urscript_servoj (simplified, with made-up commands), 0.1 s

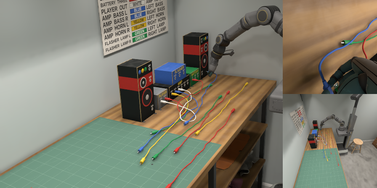R joints 26 53 5 73 17 36 -141, 602 -199 43, 47 -50 -73, 1 83 -56, 2, tips 15 28 91, 15 47 92, 6 37 53. Torso joints 547. Base. Camera -145 1584 664, 54 -77 -35, -83 -55 -7
servoj([0.4467, 0.9275, 0.0914, 1.2705, 0.2881, 0.6368, -2.4577])
rq_move(248)
set_thumb([0.015, 0.028, 0.091])
set_index([0.015, 0.047, 0.092])
set_middle([0.006, 0.037, 0.053])
set_torso([0.547])
set_base([0.000, 0.000, 0.0000])

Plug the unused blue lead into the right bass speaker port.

servoj([0.4345, 1.0496, 0.0745, 1.0965, 0.2593, 0.7088, -2.4595])
rq_move(255)
set_thumb([0.016, 0.036, 0.087])
set_index([0.017, 0.040, 0.087])
